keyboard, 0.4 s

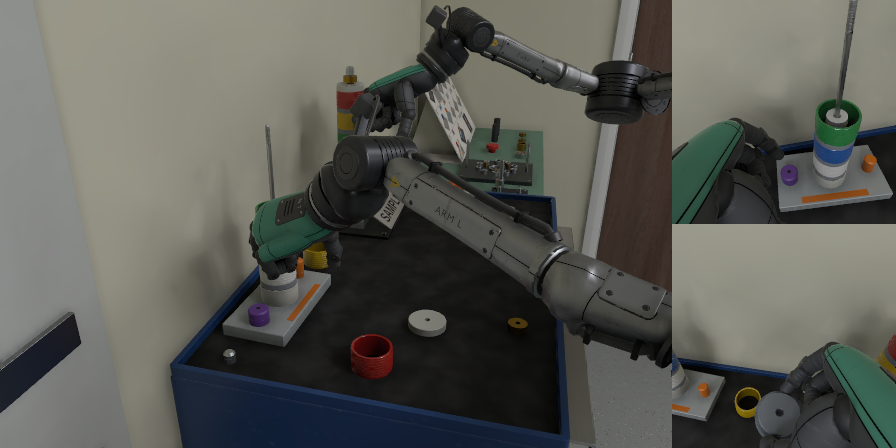R 58 272 906, -23 87 -44, -88 0 48, 29, tips 14 16 124, 15 75 125, 6 45 63, -10 43 56, -22 41 51. L -56 336 645, 6 87 49, 99 1 -14, 49, tips 15 -3 125, 15 -90 126, 6 -44 74, -10 -40 65, -21 -39 59. Base. Camera 461, -1 41 91, 100 3 0

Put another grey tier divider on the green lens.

R> a61 r51 s54 q4 x15 L> d51 f41 s51 e2 x1 ring 0 0 1 little 0 0 1
